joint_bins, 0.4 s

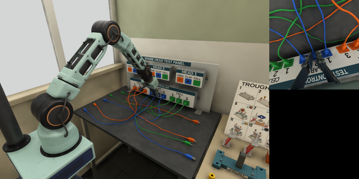R joints 3 44 3 92 -5 9 4, 731 -8 77, 57 1 -82, 0 100 1, 13. Torso joints 373. Base. Camera -134 -508 570, 71 57 -41, 62 -79 -3

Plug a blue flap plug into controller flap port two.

128 128 129 128 128 128 128 46 128 128 128 128
